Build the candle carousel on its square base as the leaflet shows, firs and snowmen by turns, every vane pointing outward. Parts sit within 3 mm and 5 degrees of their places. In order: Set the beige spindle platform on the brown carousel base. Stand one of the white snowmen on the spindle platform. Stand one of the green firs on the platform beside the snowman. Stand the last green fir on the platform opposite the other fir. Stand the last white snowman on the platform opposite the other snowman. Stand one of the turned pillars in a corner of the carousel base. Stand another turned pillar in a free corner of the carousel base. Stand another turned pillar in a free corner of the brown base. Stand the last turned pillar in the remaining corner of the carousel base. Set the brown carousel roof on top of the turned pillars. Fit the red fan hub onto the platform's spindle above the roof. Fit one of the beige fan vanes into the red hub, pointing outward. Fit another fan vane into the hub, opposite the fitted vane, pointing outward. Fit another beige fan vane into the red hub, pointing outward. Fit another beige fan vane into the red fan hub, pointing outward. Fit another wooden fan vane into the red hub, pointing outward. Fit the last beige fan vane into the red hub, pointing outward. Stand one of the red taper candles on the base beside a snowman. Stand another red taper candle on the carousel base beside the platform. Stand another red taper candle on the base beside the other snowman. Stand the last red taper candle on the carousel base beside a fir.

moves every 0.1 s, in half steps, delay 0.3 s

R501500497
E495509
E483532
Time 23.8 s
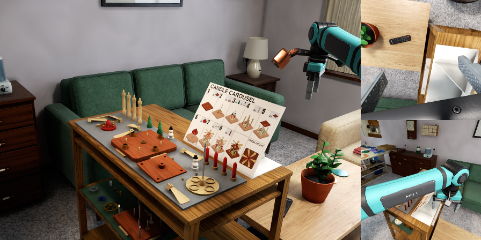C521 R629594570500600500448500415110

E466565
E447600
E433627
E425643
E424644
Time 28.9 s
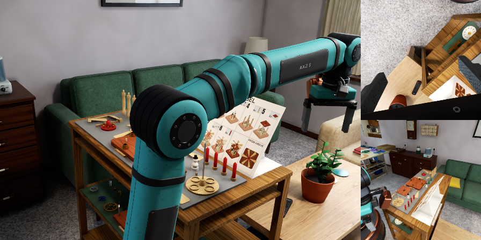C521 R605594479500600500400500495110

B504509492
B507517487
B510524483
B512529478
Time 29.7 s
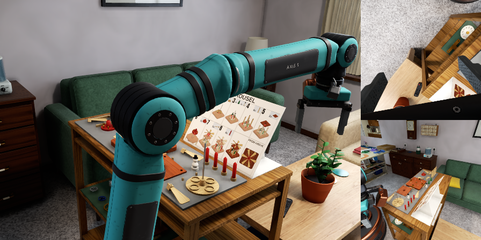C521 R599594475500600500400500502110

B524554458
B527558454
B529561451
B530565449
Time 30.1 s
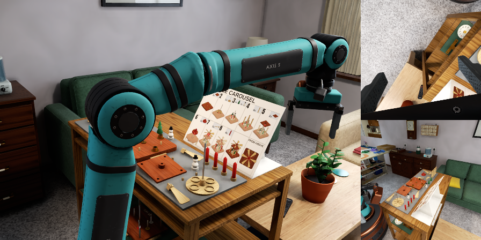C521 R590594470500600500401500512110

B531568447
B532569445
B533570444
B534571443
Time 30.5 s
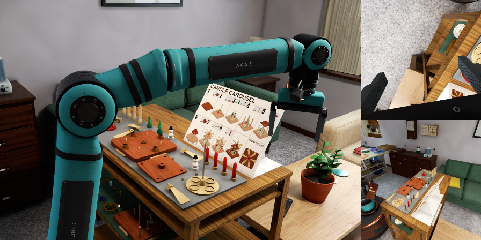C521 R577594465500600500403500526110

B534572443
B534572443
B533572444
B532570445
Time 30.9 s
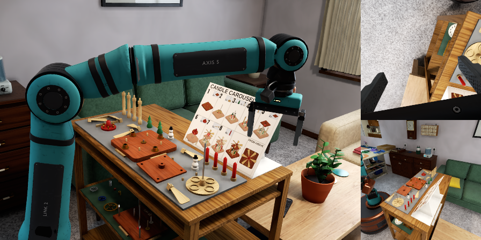C521 R561594461500600500409500541110

B531568446
B531565448
B530563450
B528560453
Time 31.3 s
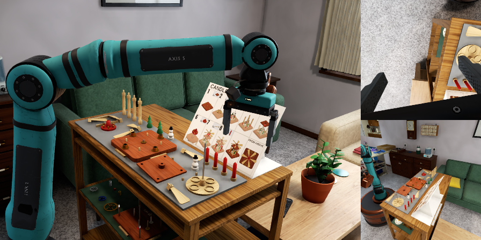C521 R544594460500600500416500554110

B525556456
B523551460
B521547463
B519542467
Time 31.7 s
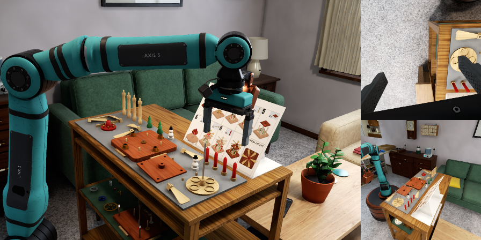C521 R530594461500600500424500565110

B516537471
B513531476
B511525480
B508519485
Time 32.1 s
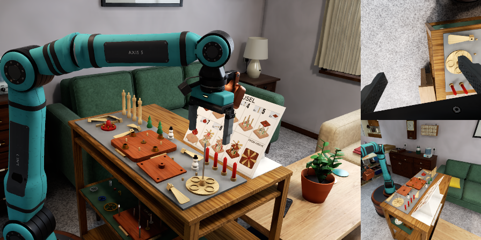C521 R519594464500600500431500573110

B506513490
B503507495
hold
hold
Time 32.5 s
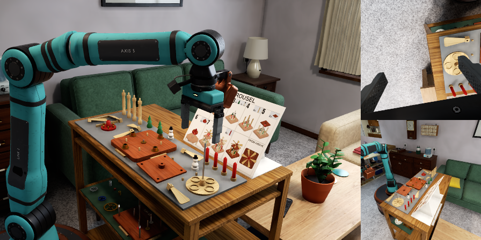C521 R514594465500600500435500576110

hold
R496500502
hold
hold
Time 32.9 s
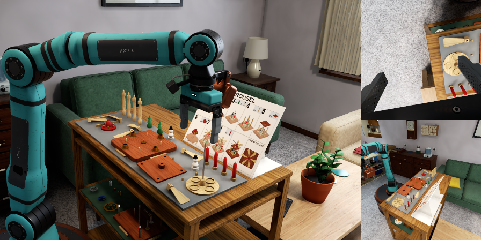C521 R514594465500600500436500577110

R500506516500500500460
R504514535500500500460
R510526566500502500460
R516536589500502500460
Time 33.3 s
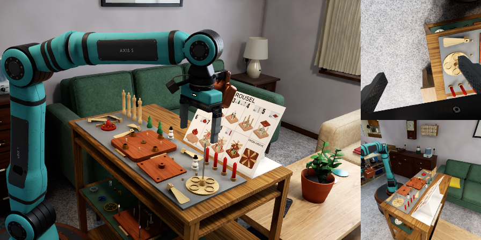C521 R514594465500600500436500577109

R518544609500502500472
R521548619
R522550624501502498500
R521550626
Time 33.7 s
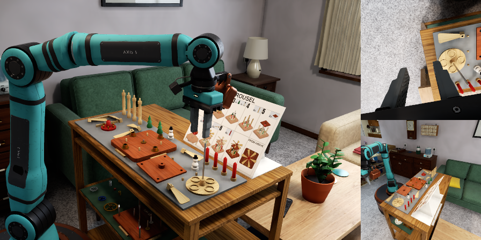C521 R516598475499600500436500577030

R521550626501504498500
R521552623
R519554613
R517560598
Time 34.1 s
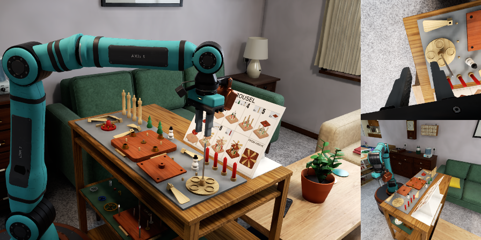C521 R520606495500600500437500578030

R511558567
R505554539
R502538517
hold
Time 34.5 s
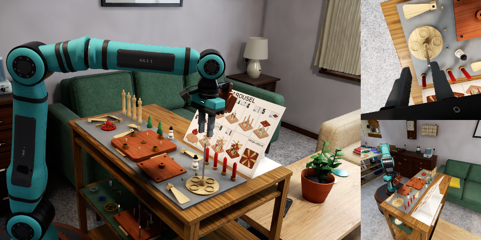C521 R523615513500600500438500578030

hold
hold
hold
hold
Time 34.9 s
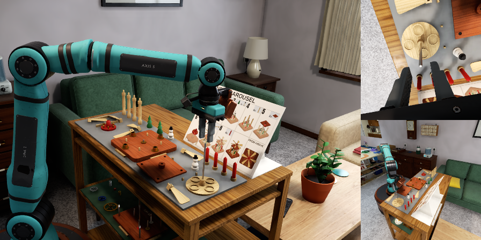C521 R524621516500600500438500578030

R496500499
R494500501
hold
R494500501
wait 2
R497512500
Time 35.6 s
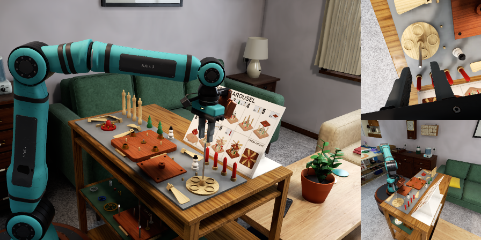C521 R524621516500600500438500578030

R498526499498502499500
R498546499
R498558499
R497564500
R497560500
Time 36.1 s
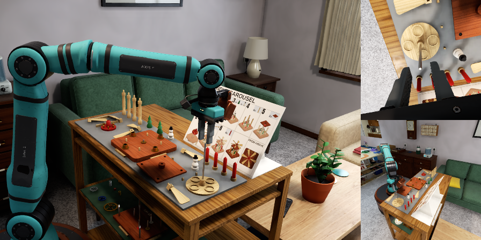C521 R524623516500600500438500579030

R497548500
R497534500
R497520500
hold
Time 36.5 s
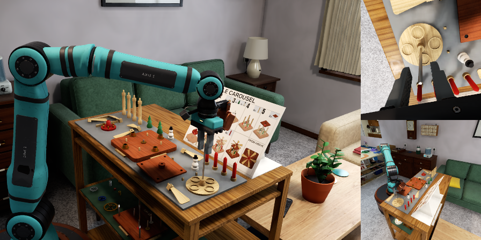C521 R524633516500600499439501579030

hold
R497500500500500500470
hold
hold
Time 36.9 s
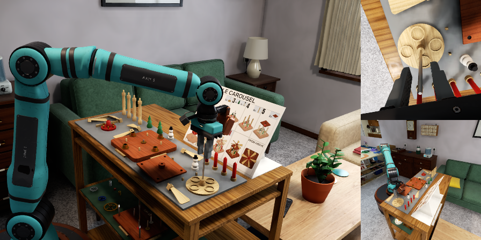C521 R524636516500600499439501579030

hold
hold
hold
R496482499
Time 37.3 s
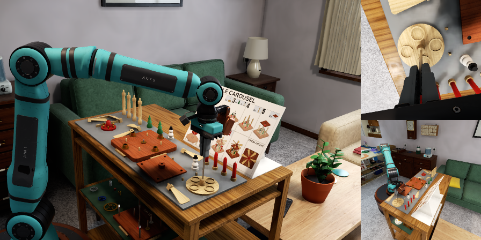C521 R524636516500600499439500579006

R493462502
R475438513
R451424528
R422428548
R403438566
R396452582
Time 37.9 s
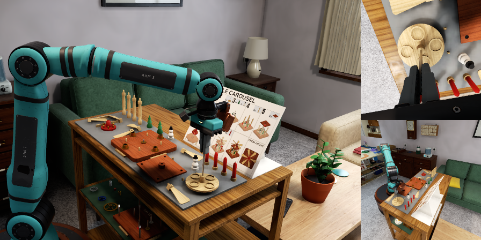C521 R523631517500600499439500579006

R396464591
R405474603
R412486614
R417494620
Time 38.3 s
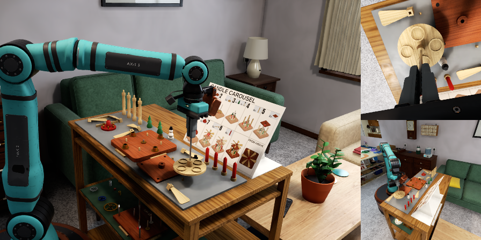C521 R510621526500600499439501579006

R420498623503500500500
R418502621
R418502621
R418504621502500501500
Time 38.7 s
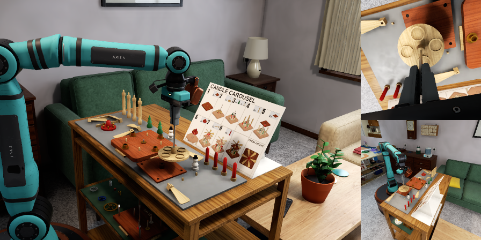C521 R495617543500600499439501579006

R417504623
R418502621
R418504621
R421510614
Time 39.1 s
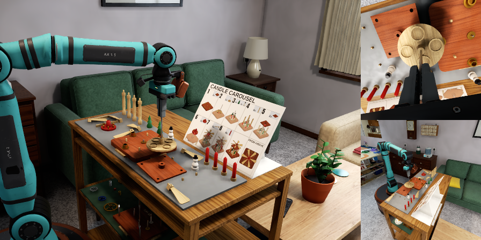C521 R483618562501600499439501579006

R430520603
R449534575
R469542547
R487538520
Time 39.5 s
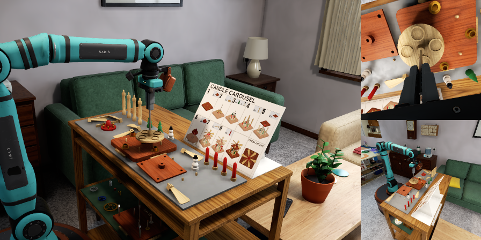C521 R470618582500600499439501579006

R494526508
hold
R498506499
hold
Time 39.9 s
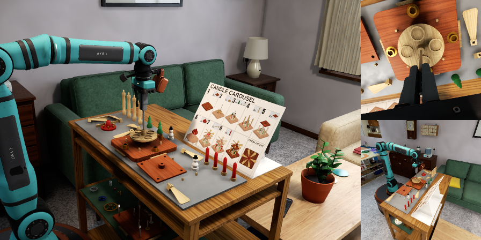C521 R463623591500600500438500579006

hold
hold
hold
hold
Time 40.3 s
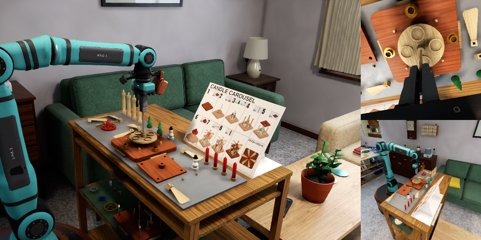C521 R463625592500600500439500579006

hold
R501502498
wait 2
R498504496
R498508496
R498514496
R500516497
R498520499
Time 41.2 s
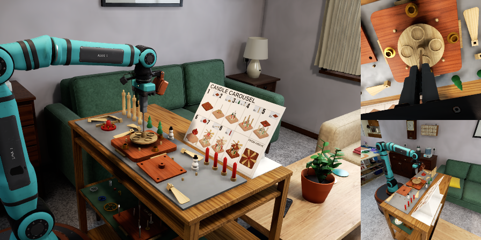C521 R463625592500600500439500579006

R498522499
R498518499
hold
R498504499
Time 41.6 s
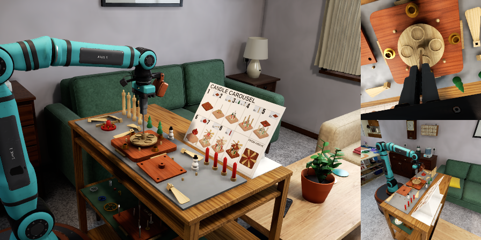C521 R463628591500600500439500579006

hold
hold
R498504499500500500511
hold
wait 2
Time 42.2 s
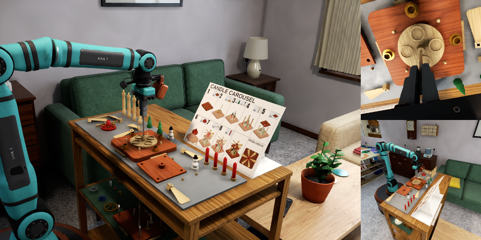C521 R463630591500600500439500579006

hold
R498500499
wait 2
R498484499
R498464499
R498432499
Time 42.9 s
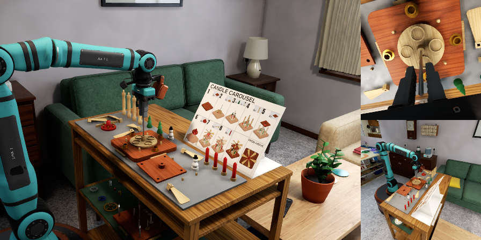C521 R463630591500600500439500579017

R502416501500498500500
R516430515499492502500
R537462531498486503500
R558512549495480506500
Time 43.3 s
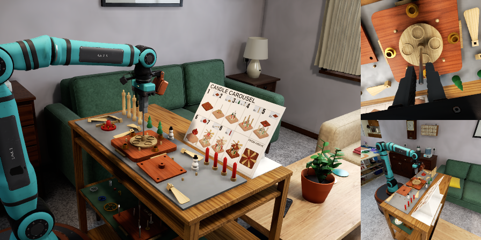C521 R463623591500600500439500579017

R572552560494476508500
R578576566492472509500
R580586567492470509533
R580586567493470507500
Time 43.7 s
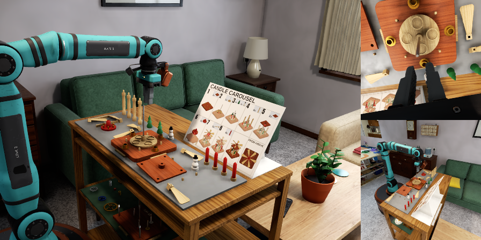C521 R469618596498600498433500574017

R579588564491472505500
R571586558493476504500
R559584548492480503500
R539576534497486502500
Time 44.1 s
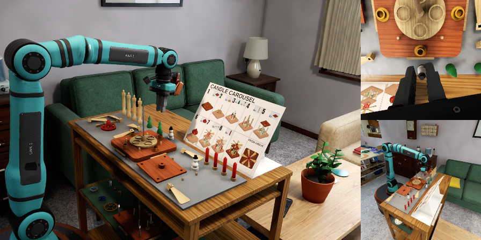C521 R483631607494600493422499562017

R522564519498490501500
R509542506
hold
hold
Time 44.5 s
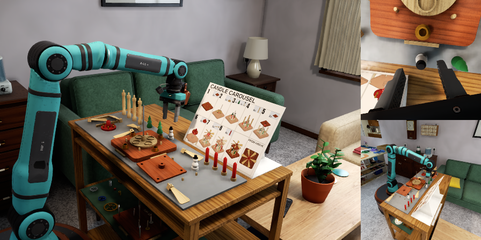C521 R492644615493599488415500553050

hold
hold
R499514498
R499528498
R499546498500502500500
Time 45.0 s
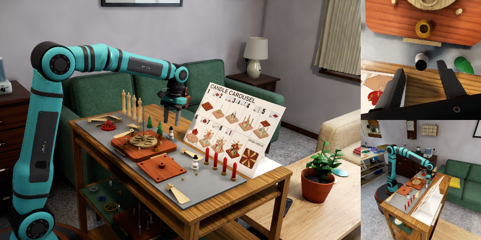C521 R493648616493599488414500552050

R499558498
R499562498
R497560499
R497550499
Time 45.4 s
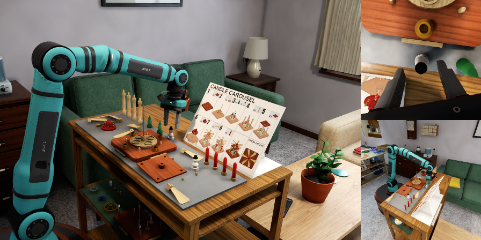C521 R493653616493599488415500552050

R497536499
hold
hold
R499502498
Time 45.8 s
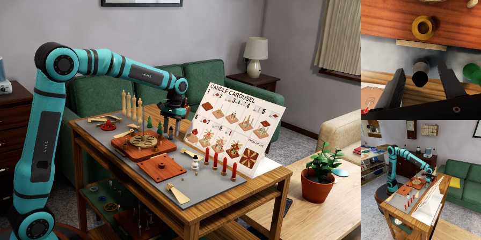C521 R493662616493599488415500553050

R499502498500500500466
hold
hold
hold
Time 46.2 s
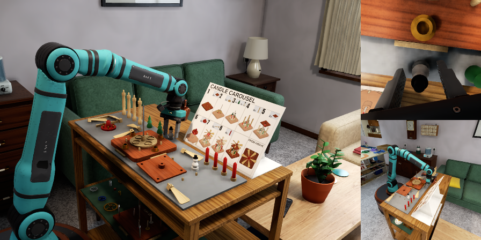C521 R493663615493599488415500552050

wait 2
R499482498
R496462498500502500500
R486434490500512500500
R473416479500526500500
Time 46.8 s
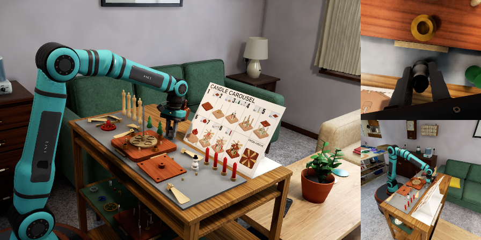C521 R493663615493599488415500552024

R450416458500550500500
R429424442500568500500
R412444427500582500500
R406464421500584500500
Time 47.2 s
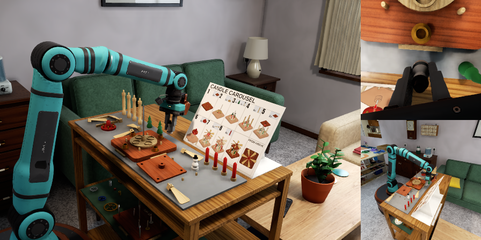C521 R491653614492599489419500559024

R417494431500580500500
R435522445500568500500
R460544468499546502500
R480550484
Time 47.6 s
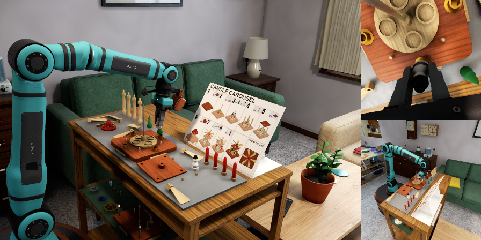C521 R477644603488599494452500588024

R493540494
R497526497500502500500
R499512498
hold
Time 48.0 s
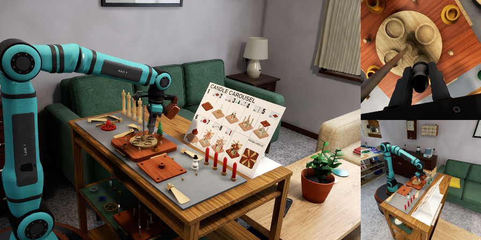C521 R471650597486599497476500597024

hold
R498502500
hold
R498502500
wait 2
R498506500
